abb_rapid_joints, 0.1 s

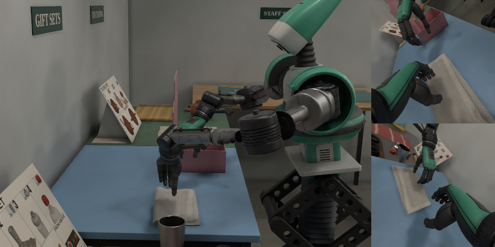R joints 46 59 -53 133 50 -56 23, 418 -71 131, 11 12 -99, 70 69 16, 59, tips 15 11 124, 21 85 125, 4 86 125, -13 85 122, -27 87 109. L joints 87 53 -97 102 110 -49 -51, 460 104 75, 0 -1 -100, -6 100 -1, 54, tips 15 -12 125, 21 -82 126, 4 -81 125, -13 -81 122, -27 -82 111. Torso joints 245. Base. Camera 408 1597 644, 1 -97 -23, -100 -2 2
T_ROB_R: MoveAbsJ [46.5,58.9,-52.7,133.4,50.2,-56.2,23.4], vmax, fine, tool0;
T_ROB_R: g_MoveTo 59.4;
T_ROB_R: Set_thumb [14.9,11.3,124.4];
T_ROB_R: Set_index [20.5,85.5,125.4];
T_ROB_R: Set_middle [4.0,85.9,125.4];
T_ROB_R: Set_ring [-12.5,85.0,121.5];
T_ROB_R: Set_little [-27.2,86.6,109.4];
T_ROB_L: MoveAbsJ [87.5,53.0,-96.8,101.5,110.5,-49.1,-50.8], vmax, fine, tool0;
T_ROB_L: g_MoveTo 53.9;
T_ROB_L: Set_thumb [15.3,-12.4,124.8];
T_ROB_L: Set_index [20.8,-81.7,125.6];
T_ROB_L: Set_middle [4.0,-80.8,125.3];
T_ROB_L: Set_ring [-12.6,-81.0,121.6];
T_ROB_L: Set_little [-26.6,-82.2,111.0];
Set_torso [244.7];
Set_base [0.0,0.0,0.0];

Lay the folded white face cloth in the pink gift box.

T_ROB_R: g_MoveTo 61.1;
T_ROB_R: Set_thumb [14.9,9.2,124.4];
T_ROB_R: Set_index [20.5,84.5,125.4];
T_ROB_R: Set_middle [4.1,83.9,125.4];
T_ROB_R: Set_ring [-12.5,84.7,121.5];
T_ROB_L: MoveAbsJ [86.4,52.2,-97.5,101.3,108.7,-47.6,-49.7], vmax, fine, tool0;
T_ROB_L: g_MoveTo 51.1;
T_ROB_L: Set_thumb [15.3,-12.4,123.8];
T_ROB_L: Set_index [20.8,-79.0,125.6];
T_ROB_L: Set_middle [4.0,-79.5,125.6];
T_ROB_L: Set_ring [-12.7,-80.0,121.6];
T_ROB_L: Set_little [-27.6,-86.2,110.0];
